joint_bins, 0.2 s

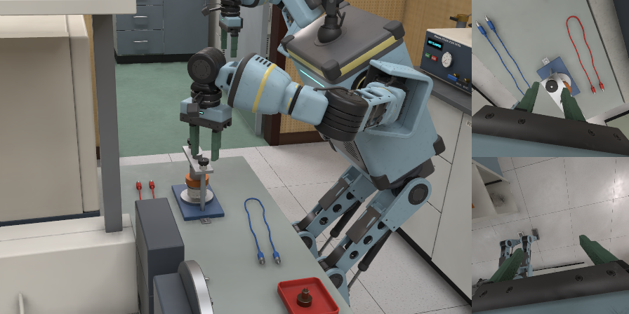R joints 60 115 -6 127 123 -96 31, 305 -421 215, 0 0 -100, 0 -100 0, 110. L joints 132 45 -85 79 -84 104 -102, 584 323 167, 0 0 -100, 68 -73 0, 44. Torso joints 360. Base. Camera 901 1500 716, -29 -86 -42, -95 30 4

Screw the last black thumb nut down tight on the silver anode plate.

128 128 128 128 128 128 128 255 145 133 113 137 142 127 196 162 128 128 128 128
